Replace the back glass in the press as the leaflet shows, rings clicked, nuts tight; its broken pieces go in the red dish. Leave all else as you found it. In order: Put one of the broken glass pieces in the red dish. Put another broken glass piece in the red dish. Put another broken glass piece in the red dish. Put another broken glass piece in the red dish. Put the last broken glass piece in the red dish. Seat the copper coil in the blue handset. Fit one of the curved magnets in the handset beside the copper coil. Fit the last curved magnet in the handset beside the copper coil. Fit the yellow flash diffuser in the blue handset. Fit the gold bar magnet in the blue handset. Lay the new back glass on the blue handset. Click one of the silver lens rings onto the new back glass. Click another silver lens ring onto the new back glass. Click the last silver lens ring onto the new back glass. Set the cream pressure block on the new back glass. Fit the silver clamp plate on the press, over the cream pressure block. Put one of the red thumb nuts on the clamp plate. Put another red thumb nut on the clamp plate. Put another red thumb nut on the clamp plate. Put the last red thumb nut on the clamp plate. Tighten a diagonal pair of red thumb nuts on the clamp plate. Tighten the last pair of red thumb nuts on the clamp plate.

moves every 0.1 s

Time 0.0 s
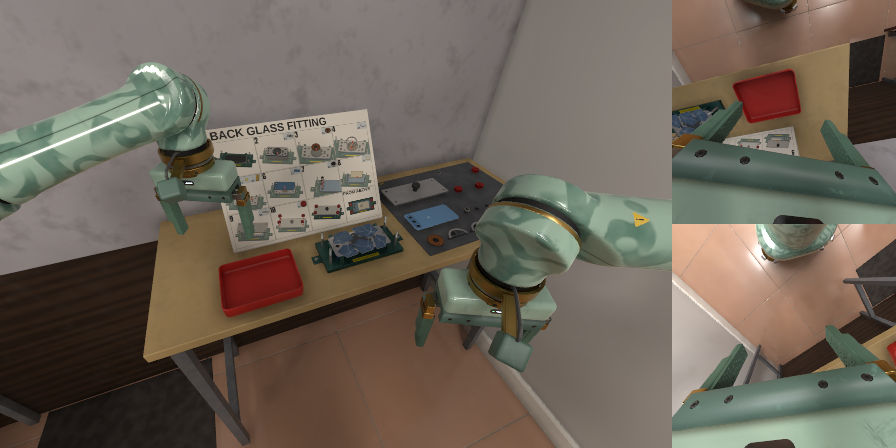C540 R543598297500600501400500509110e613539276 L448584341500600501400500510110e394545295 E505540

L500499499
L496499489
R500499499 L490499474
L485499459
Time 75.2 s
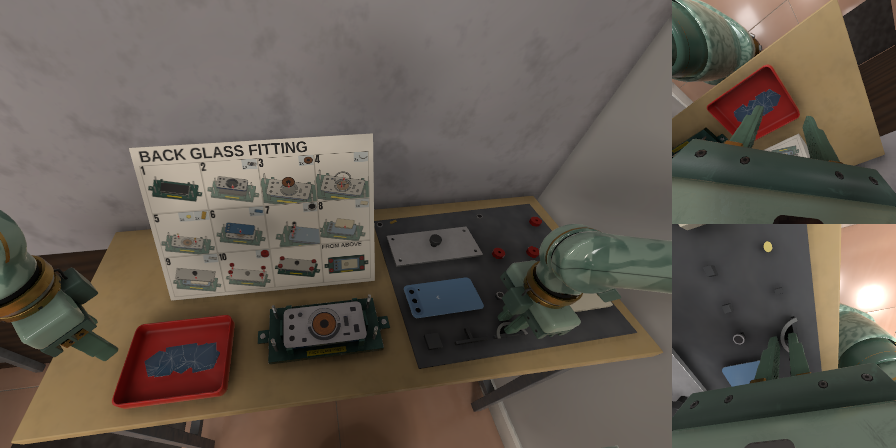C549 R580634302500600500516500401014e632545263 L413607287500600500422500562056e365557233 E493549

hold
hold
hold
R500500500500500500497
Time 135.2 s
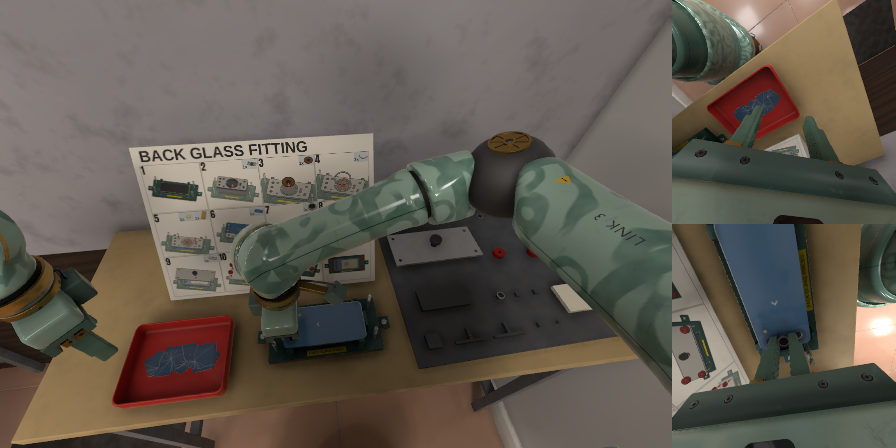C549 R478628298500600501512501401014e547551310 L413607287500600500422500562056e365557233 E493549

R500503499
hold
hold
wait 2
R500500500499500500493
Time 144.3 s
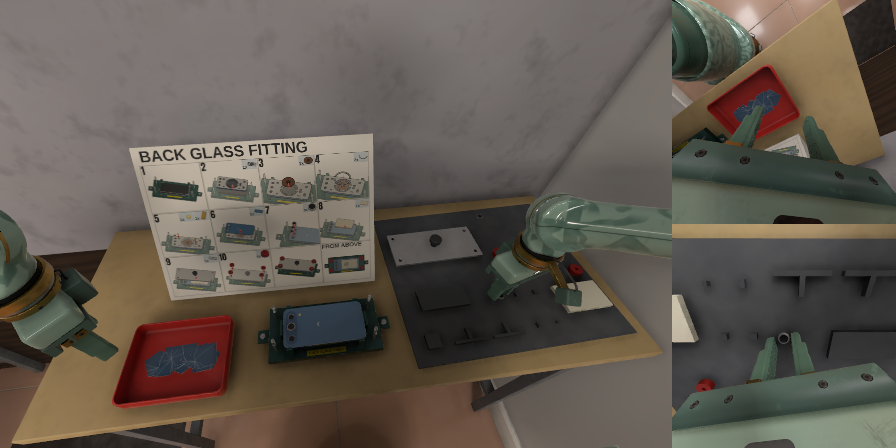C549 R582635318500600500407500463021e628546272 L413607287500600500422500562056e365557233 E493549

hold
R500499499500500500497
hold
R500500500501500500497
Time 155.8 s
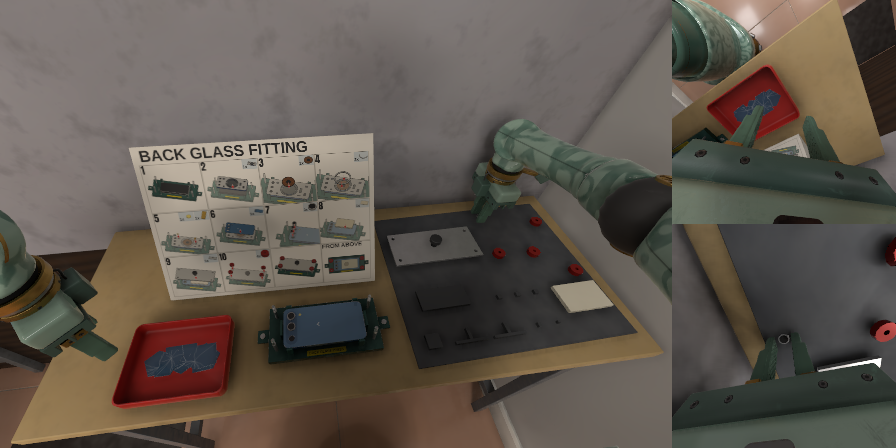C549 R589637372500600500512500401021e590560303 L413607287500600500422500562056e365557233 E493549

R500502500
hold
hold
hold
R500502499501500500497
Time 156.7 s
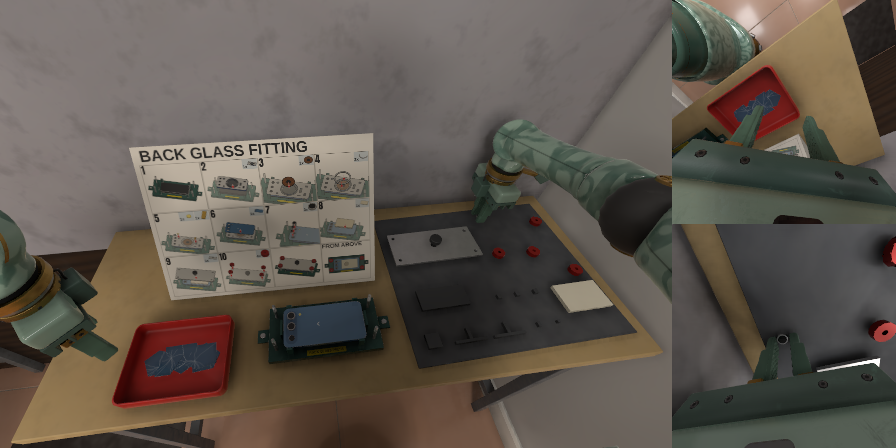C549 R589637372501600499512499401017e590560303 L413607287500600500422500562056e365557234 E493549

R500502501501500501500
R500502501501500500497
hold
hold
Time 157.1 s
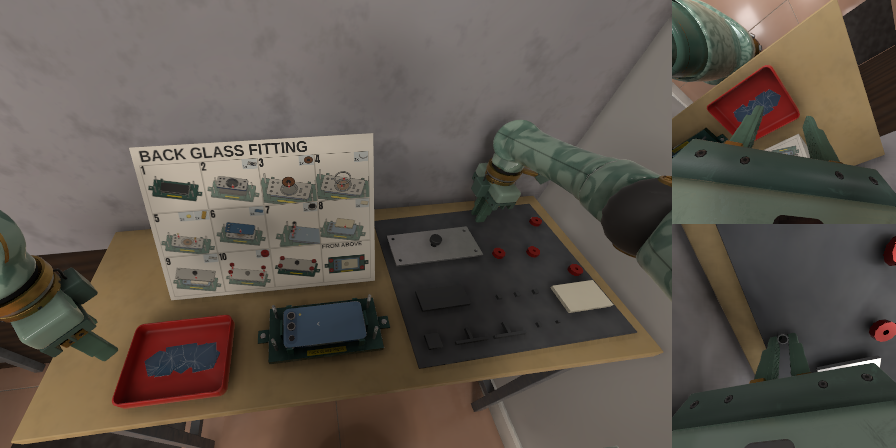C549 R589637372500600500512500401014e591560303 L413607287500600500422500562056e365557234 E493549

hold
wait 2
R499487499500497501500
R496471497500495501500e520482495
R487460490500491500500
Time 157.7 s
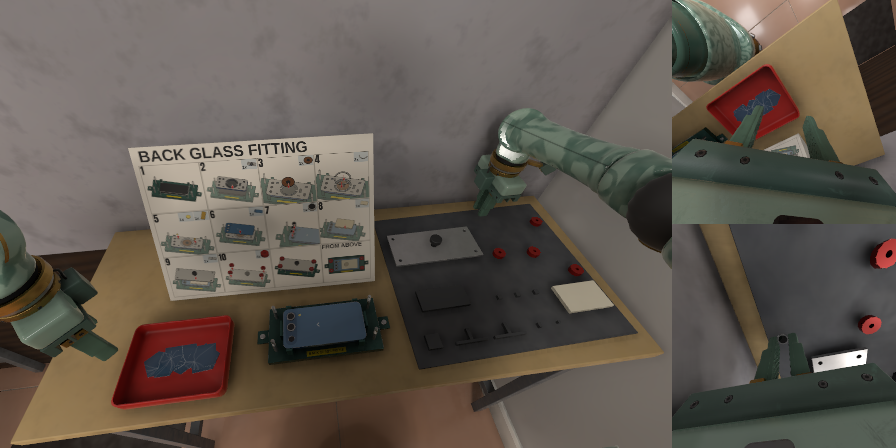C549 R588629371500600500517500401014e595557301 L413607287500600499422500562056e365557233 E493549

R475459480500487500500
R464471472500485500500
R456486467499483500500
R452496464499482500500
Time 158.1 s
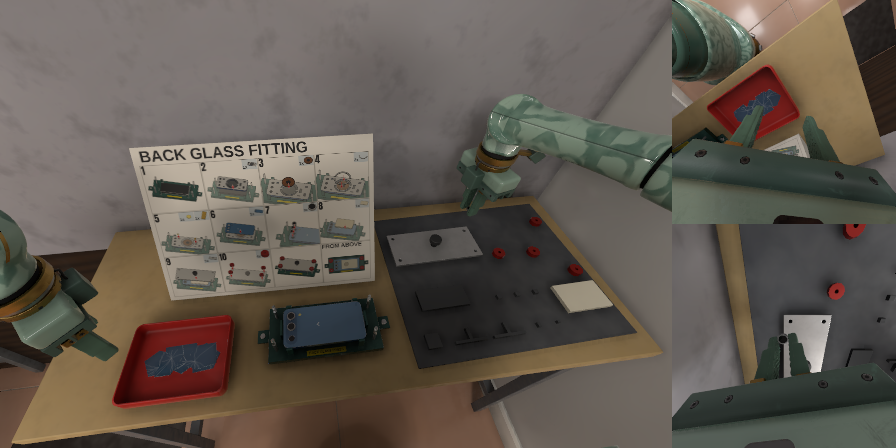C549 R571618359501600501540501408014e606550296 L413607287500600499422500562056e365557233 E493549

R450499463499481501500
R450499462499479501500e498498502
R451500463499479500500
R450500463499478500500
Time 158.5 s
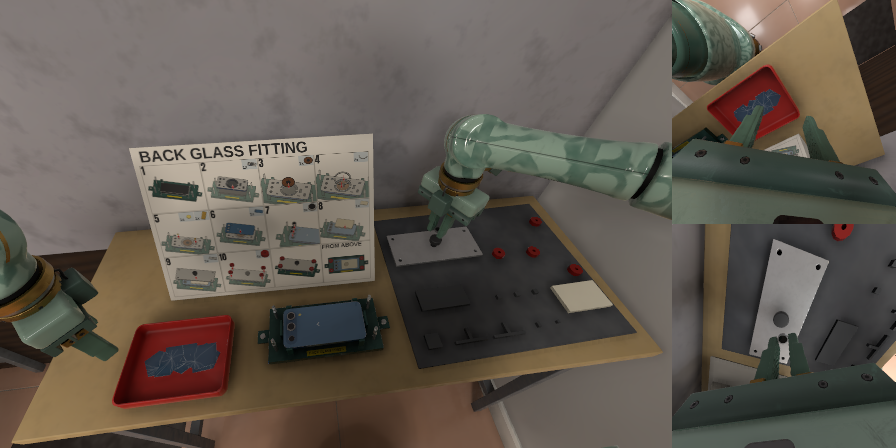C549 R549618343500600501567501425014e606550296 L413607287500600500422500562056e365557233 E493549

R450501463499477500500
R449500463499477500500
R450500464499478500500
R451500464499478500500
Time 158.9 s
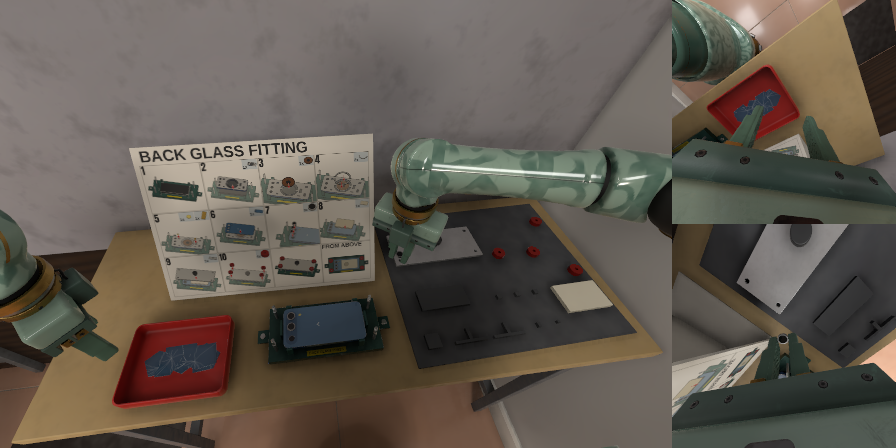C549 R527618327500600501588500452014e597552302 L413607287500600499422500562056e365557233 E493549

R451500463499478500500
R451500464500479500500
R451500464500480501500
R451500463499481501500
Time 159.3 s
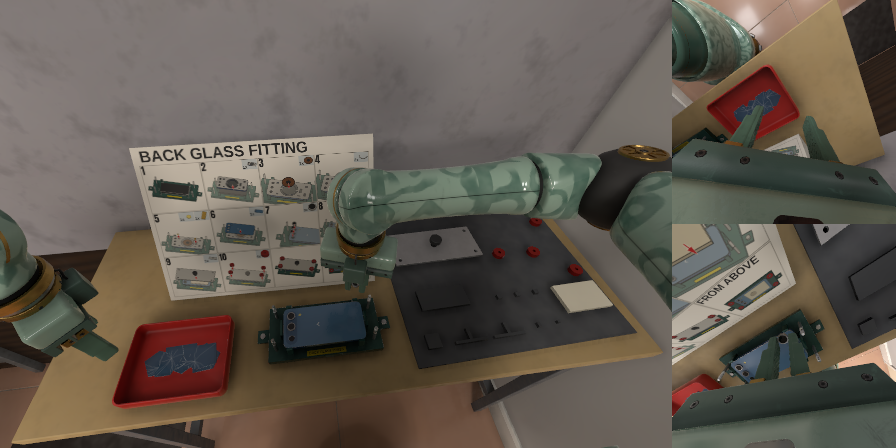C549 R505618311500600501599500483014e580554308 L413607287500600499422500562056e365557233 E493549

R452500464499482500500
R453500466500484500500
R456501468500486500500
R464508473500489501500
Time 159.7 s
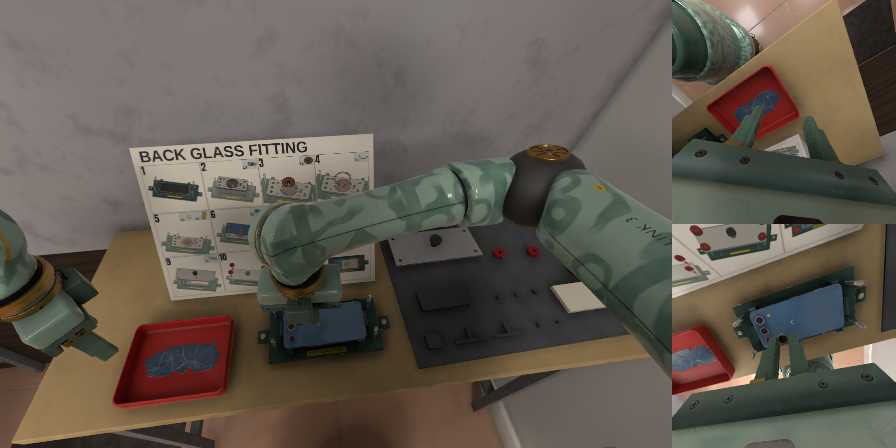C549 R485619296501600500600499507014e558555311 L413607287500600499422500562056e365557233 E493549

R474515480500492501500
R487520490
R497520498
R500512500500500501500
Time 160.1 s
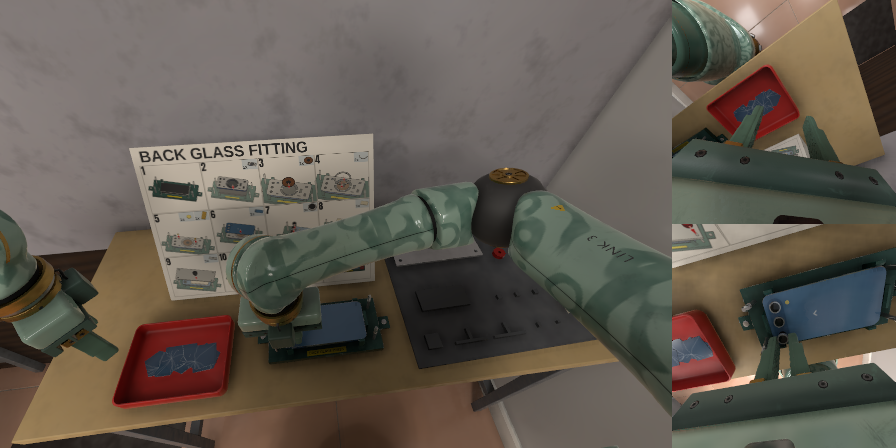C549 R480627292500600500599500512014e550562308 L413607287500600500422500562056e365557233 E493549

R501504500
hold
hold
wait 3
R499501500
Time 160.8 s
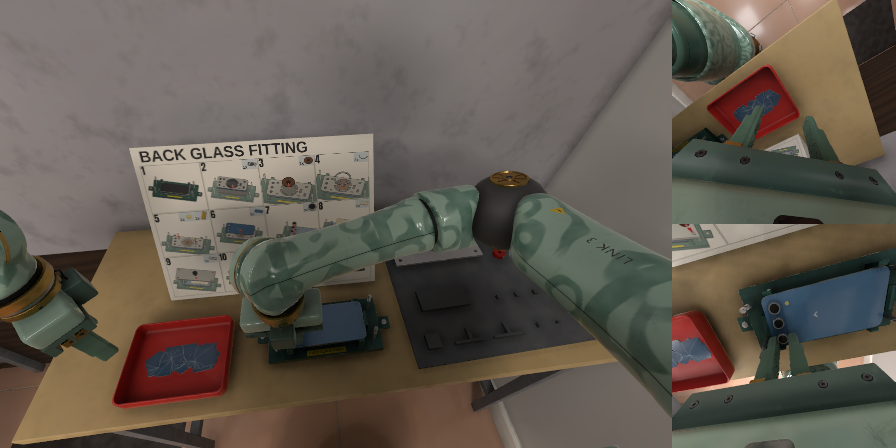C549 R480627292500600500599500512014e551563308 L413607287500600500422500562056e365557233 E493549

R499503499
R500504499
R500504500
hold
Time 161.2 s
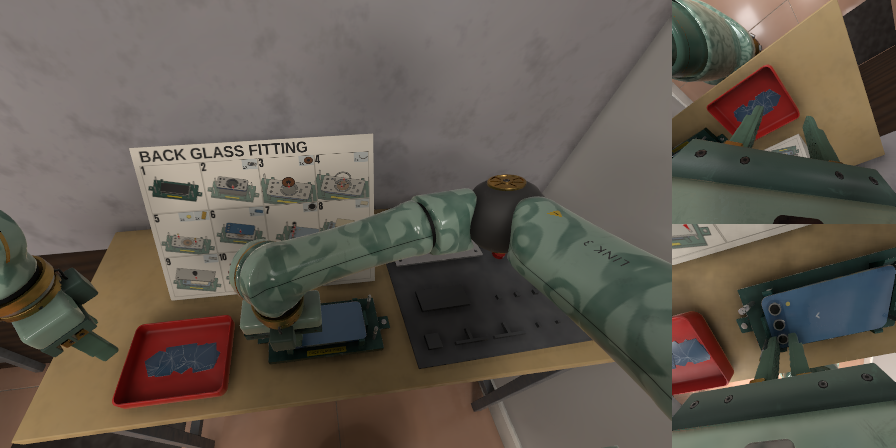C549 R479629292500600500599500512014e550564308 L413607287500600500422500562056e365557233 E493549

hold
hold
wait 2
R500500500500500500493
R500499500500500500493
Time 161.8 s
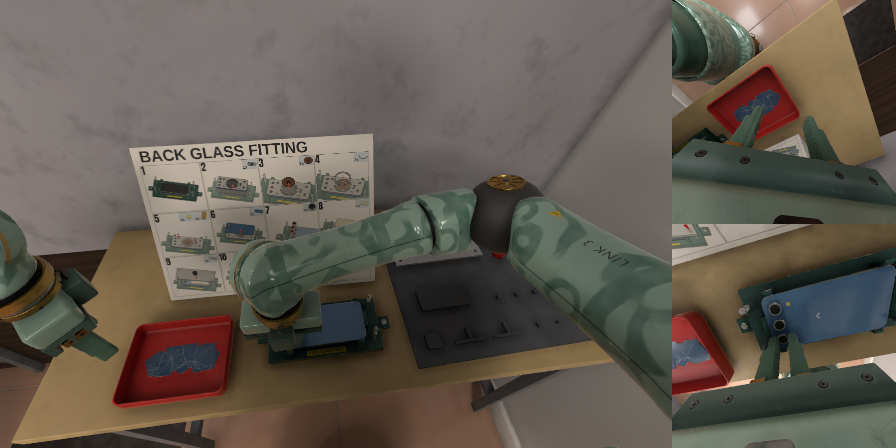C549 R479629292500600500599500512013e550564308 L413607287500600500422500562056e365557233 E493549

R500499499500500500493
hold
R500500499
R500501499
hold
R500500500500500500510
R500500500500500500505
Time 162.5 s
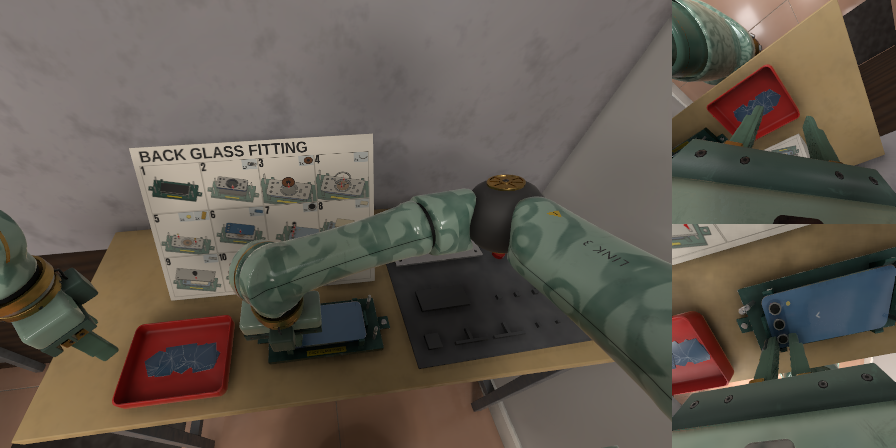C549 R479629292500600500599500512024e550564308 L413607287500600500422500562056e365557233 E493549

hold
R501496499
R501492499
R500494500
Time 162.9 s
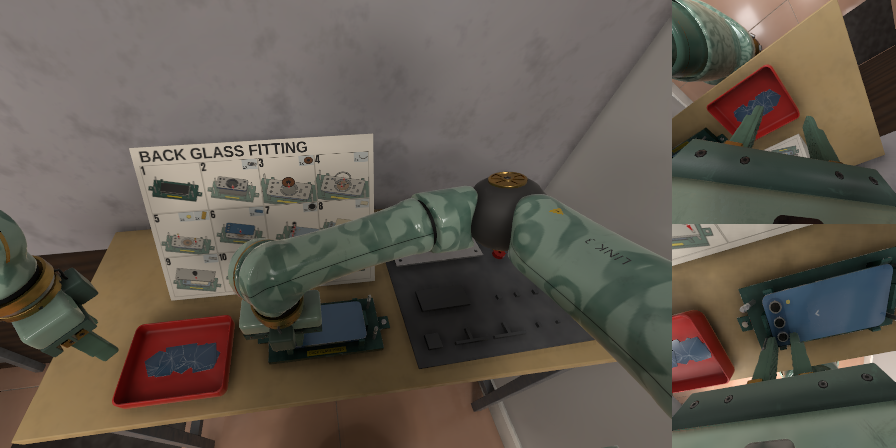C549 R479627292500600501599500512018e550563308 L413607287500600500422500562056e365557233 E493549

R500498500
hold
R500500500500500499482
hold
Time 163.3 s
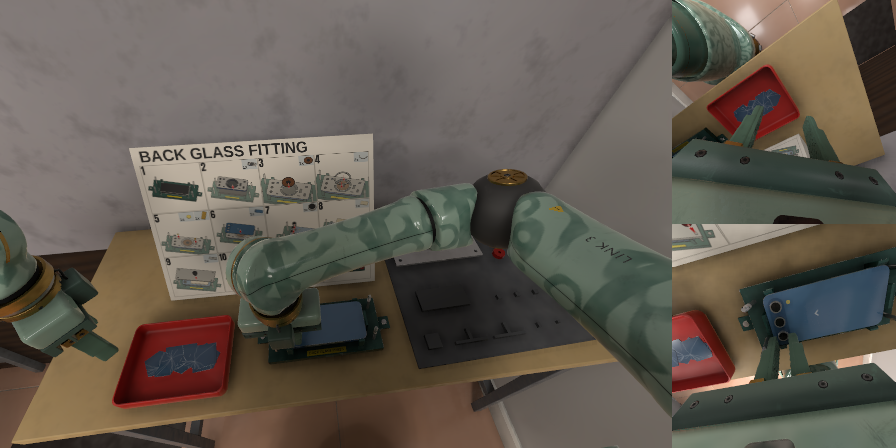C549 R479627292500600500599500512014e550562308 L413607287500600500422500562056e365557233 E493549

hold
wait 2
R500501502
R499503504
R499505503
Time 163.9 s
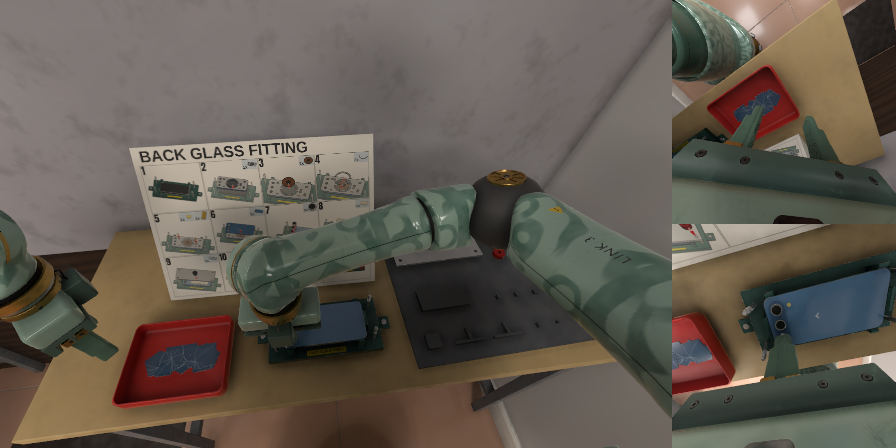C549 R479628293501600500599499512000e550563308 L413607287500600500422500562056e365557233 E493549

R500505500
R500507500
R501509500
hold
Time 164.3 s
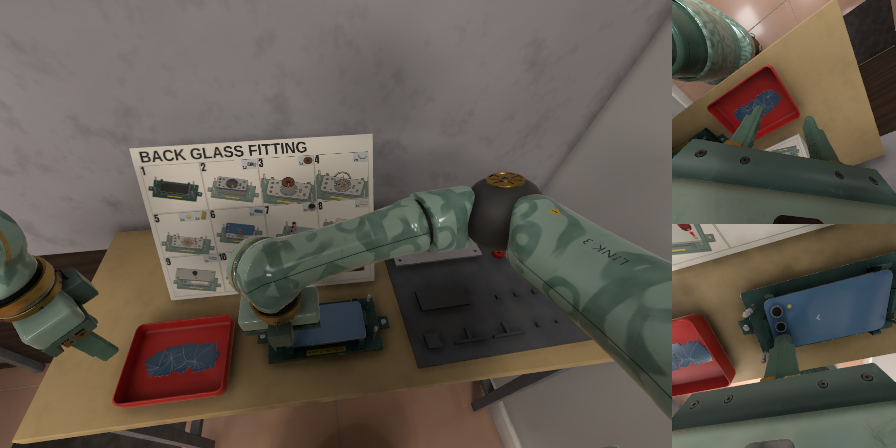C549 R479628293500600501599500512000e550563308 L413607287500600500422500562056e365557234 E493549

hold
R500505500499500500500
R500502500
hold
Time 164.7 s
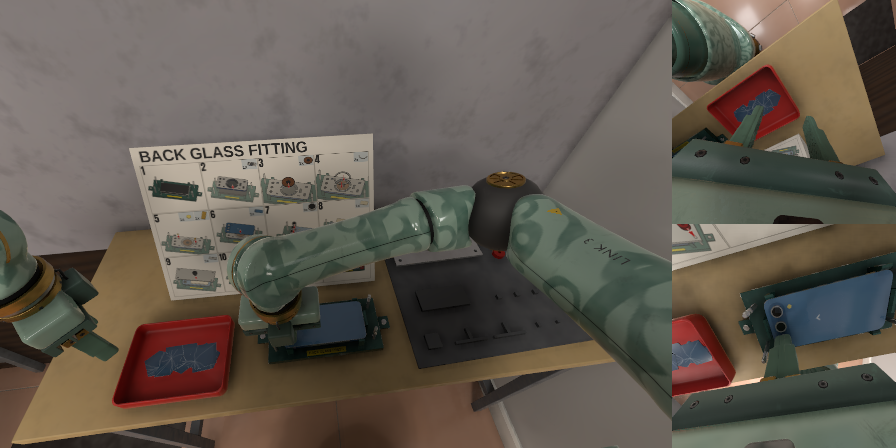C549 R479628293501600500599500512000e550563308 L413607287500600499422500562056e365557233 E493549

hold
R500502500
hold
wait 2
R505488500500500500510
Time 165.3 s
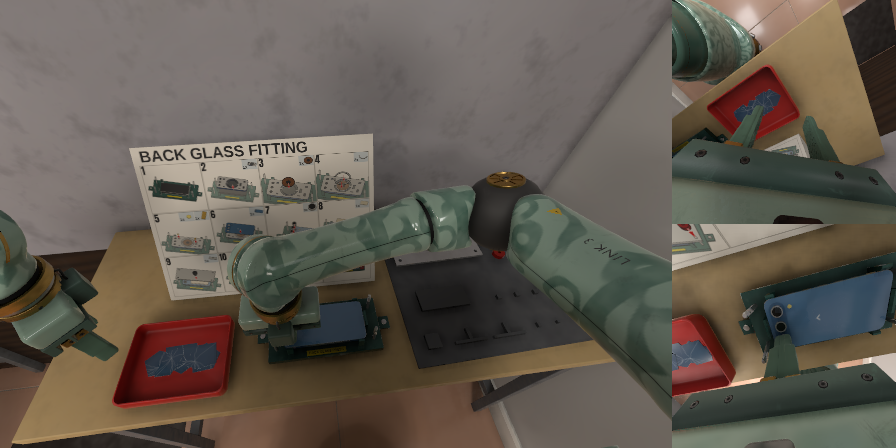C549 R479628293501600500599499512000e550563308 L413607287500600500422500562056e365557233 E493549

R513475501500500500517
R530474504
R548482507500500500517
R558490508500499500500e560495498
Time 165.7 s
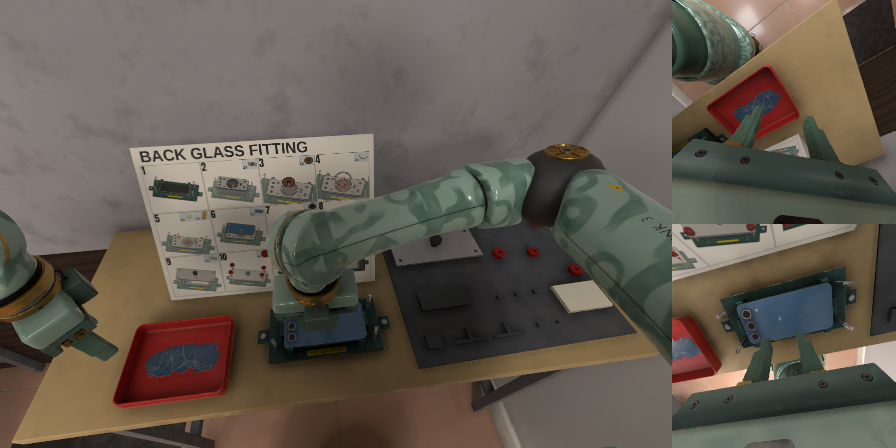C549 R492619295500600500599500512034e563555311 L413607287500600500422500562056e365557233 E493549

R560497508500499500519
R561499509
R561499509499500499520
R561500508
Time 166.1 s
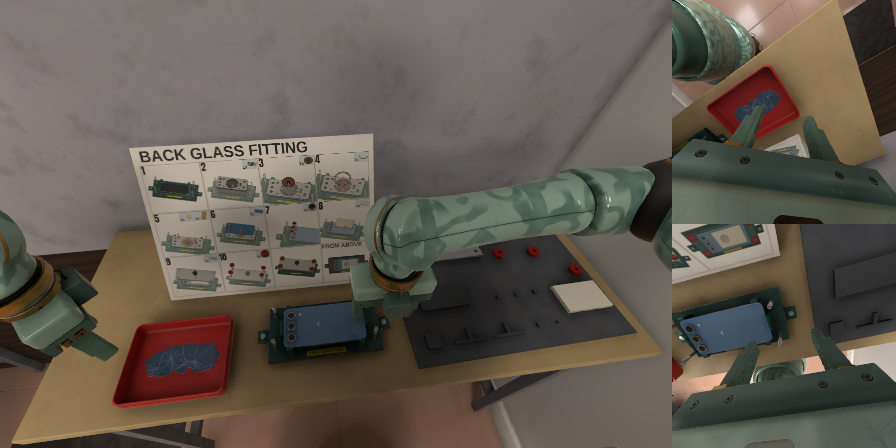C549 R522618300500600500599500513073e591555304 L413607287500600500422500562056e365557233 E493549

R562500508500500500521
R561500509500499500500
R561500509500499499505
R560500508
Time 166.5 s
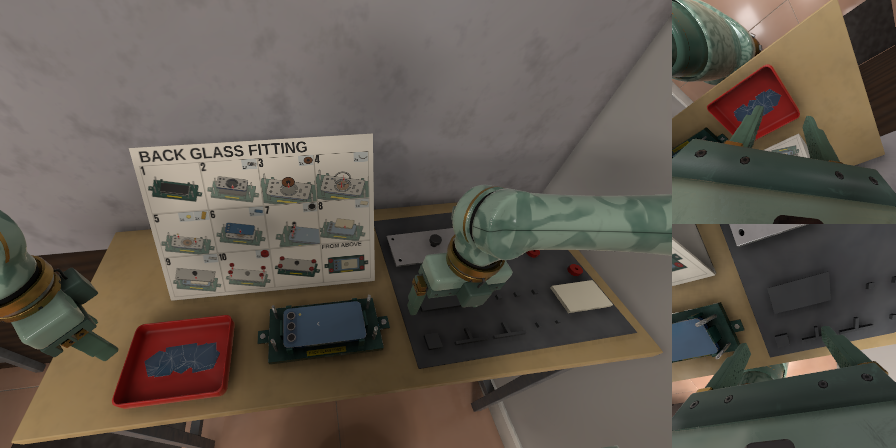C549 R549618304500600500599500514100e616552287 L413607287500600500422500562056e365557233 E493549

R560499509500500500500
R560499509
R561500509
R560499509
